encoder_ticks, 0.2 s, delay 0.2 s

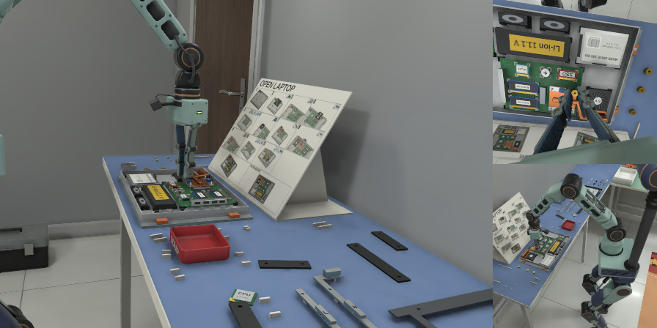R joints -7 39 -20 104 19 40 152, 519 -70 43, 1 0 -100, -8 100 0, 14. Torso joints 363. Base. Camera -89 -987 329, 65 73 -23, 76 -65 7
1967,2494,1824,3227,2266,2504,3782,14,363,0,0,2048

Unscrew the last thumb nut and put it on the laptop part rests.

2012,2486,1880,3229,2214,2494,3621,0,362,0,0,2048
